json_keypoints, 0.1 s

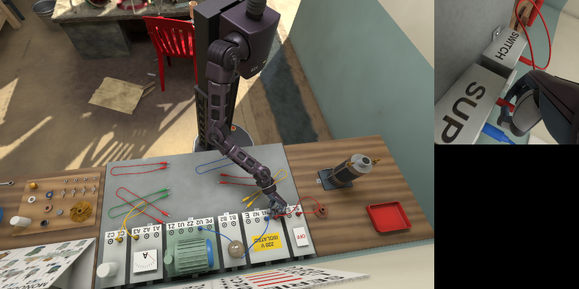R 594 -317 69, 54 -77 -35, 81 58 -1, 2, tips 13 28 90, 15 47 93, 5 38 53, -8 37 47, -19 36 43. Base. Camera 494 -619 1026, -31 33 -89, 68 73 3
{"arm": {"points": [529.1, -224.7, 110.9, 585.3, -322.9, 69.5, 602.9, -310.4, 69.3], "thumb": [13.3, 28.3, 90.1], "index": [15.3, 47.1, 92.8], "middle": [5.3, 37.8, 52.6], "ring": [-8.3, 36.5, 47.0], "little": [-18.6, 35.6, 42.9]}, "base": [0.0, 0.0, 0.000]}

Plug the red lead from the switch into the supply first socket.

{"arm": {"points": [525.2, -226.7, 101.6, 581.0, -324.6, 59.1, 597.7, -312.7, 58.6], "thumb": [19.2, 53.3, 72.1], "index": [22.3, 22.1, 69.3], "middle": [5.2, 38.4, 51.9], "ring": [-8.6, 36.0, 46.4], "little": [-18.4, 35.5, 43.1]}, "base": [0.0, 0.1, 0.000]}
